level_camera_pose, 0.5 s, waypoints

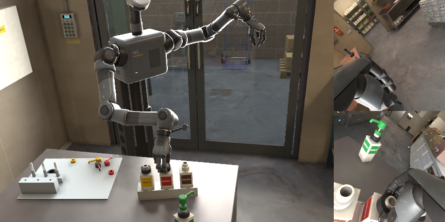R -68 881 1266, 2 100 0, -34 1 -94, 36, tips 17 20 123, 26 73 125, 6 72 125, -13 42 57. L 464 527 1893, 0 100 0, -87 0 49, 5, tips 17 -36 124, 24 -57 125, 6 -57 125, -13 -40 67. Base. Camera 1906, -3 43 90, 100 7 0
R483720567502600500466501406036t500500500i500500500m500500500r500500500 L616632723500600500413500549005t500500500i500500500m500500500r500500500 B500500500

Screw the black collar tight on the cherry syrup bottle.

R483721567500600500411500455021t504527493i499486497m500487496 L616632723500600501413500549005t500501500i500501499
